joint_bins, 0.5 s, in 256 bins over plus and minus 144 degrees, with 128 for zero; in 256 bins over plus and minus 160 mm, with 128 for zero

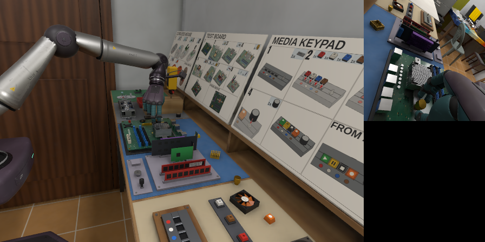R joints -27 49 -17 54 -16 101 126, 599 88 48, 0 0 -100, -39 -92 0, 21, tips 14 29 124, 25 66 125, 6 64 125, -10 41 59, -21 40 53. Torso joints 506. Base. Camera 404 -673 372, 34 86 -38, 94 -34 6

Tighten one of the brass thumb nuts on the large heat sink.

127 112 133 153 112 95 100 60 128 128 128 127 128 128 128 129 128 127 128 131 128 127 132 129 128 128 128
